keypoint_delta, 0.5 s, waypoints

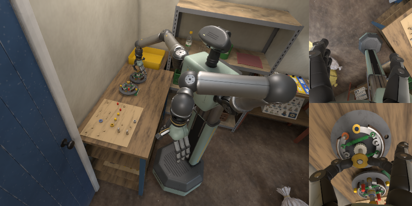R -87 1033 1510, -1 100 1, 85 2 -52, 27, tips 0 -24 129, 23 84 143, 0 20 130, -23 77 145. L 125 627 404, 0 100 0, -52 0 86, 126, tips 0 76 145, 23 -74 147, 0 -74 147, -23 -74 147. Base. Camera 1135, 6 70 71, 100 -8 0

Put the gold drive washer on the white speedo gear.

R500534500512501493487500508t500505498i500505496m500490496r500500500 L500500500499500500499500500 B500500500
